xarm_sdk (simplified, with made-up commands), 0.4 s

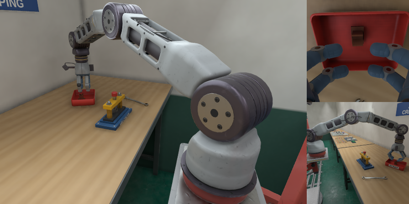R 927 -433 57, 0 0 -100, 48 -88 0, 36, tips 18 -28 131, 18 24 130, -18 23 130, -18 -22 130. Base. Camera 369 401 416, 21 -89 -40, -97 -24 4
arm.set_servo_cartesian([927.0, -433.3, 57.0, 180.0, 0.2, 28.7])
arm.set_gripper_position(245)
arm.move_thumb(18.3, -27.9, 130.9)
arm.move_index(18.4, 24.4, 130.4)
arm.move_middle(-18.4, 22.5, 130.3)
arm.move_ring(-18.4, -22.3, 130.1)
base.move(0.0, 0.0, 0.0)

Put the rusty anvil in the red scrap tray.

arm.set_servo_cartesian([908.9, -434.8, 129.0, 180.1, 0.3, 28.7])
arm.set_gripper_position(407)
arm.move_thumb(18.3, -38.5, 140.4)
arm.move_index(18.4, 37.5, 138.2)
arm.move_middle(-18.4, 38.0, 138.2)
arm.move_ring(-18.4, -37.8, 138.0)
